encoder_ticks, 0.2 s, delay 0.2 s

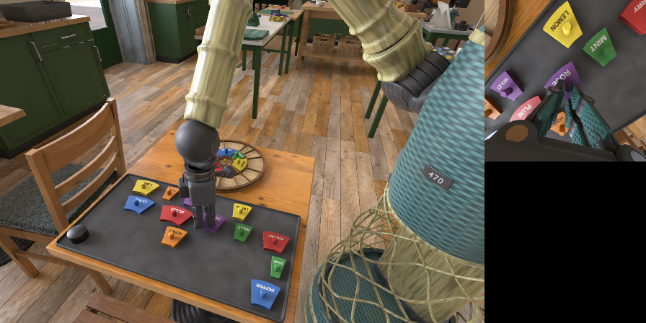R joints 136 19 18 115 -51 -35 53, 668 -193 796, 1 0 -100, 13 99 0, 12. Torso joints 527. Base. Camera 742 229 1299, -30 -74 -61, -93 36 3
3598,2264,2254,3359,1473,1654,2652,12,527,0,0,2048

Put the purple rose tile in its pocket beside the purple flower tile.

3639,2345,2264,3375,1433,1587,2493,0,528,0,0,2048
